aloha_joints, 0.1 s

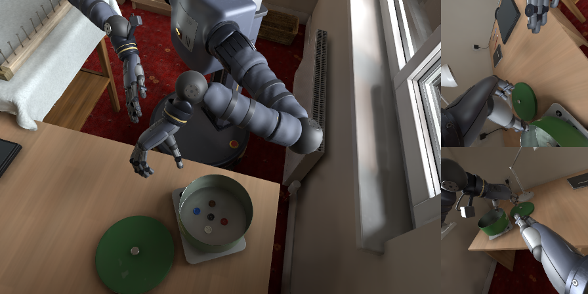R joints 92 16 -87 117 -109 34 -82, 322 209 165, -55 64 -54, 79 61 -8, 29, tips 55 104 75, 27 143 97, 4 153 102, -18 145 97, -40 121 87. L joints -34 90 58 130 71 -85 3, 426 421 165, 10 54 -84, -91 39 14, 82, tips 16 2 126, 19 -99 126, 4 -90 126, -12 -80 122, -26 -64 108. Torso joints 421. Camera 569 758 842, -38 -39 -84, -83 53 14
[-0.593, 1.574, 1.011, 2.277, 1.239, -1.489, 0.044, 0.85, 0.016, 0.002, 0.126, 0.019, -0.099, 0.126, 0.004, -0.090, 0.126, -0.012, -0.080, 0.122, -0.026, -0.064, 0.108, 1.600, 0.272, -1.518, 2.042, -1.911, 0.586, -1.426, 0.30, 0.055, 0.104, 0.075, 0.027, 0.143, 0.097, 0.004, 0.153, 0.102, -0.018, 0.145, 0.097, -0.040, 0.121, 0.087, 0.421]

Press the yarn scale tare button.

[-0.593, 1.573, 1.011, 2.277, 1.239, -1.490, 0.044, 1.00, 0.015, 0.012, 0.124, 0.021, -0.106, 0.124, 0.004, -0.105, 0.126, -0.012, -0.100, 0.122, -0.027, -0.099, 0.106, 1.600, 0.272, -1.518, 2.042, -1.911, 0.586, -1.426, 0.30, 0.056, 0.104, 0.074, 0.027, 0.143, 0.097, 0.004, 0.154, 0.102, -0.017, 0.144, 0.097, -0.040, 0.123, 0.084, 0.421]
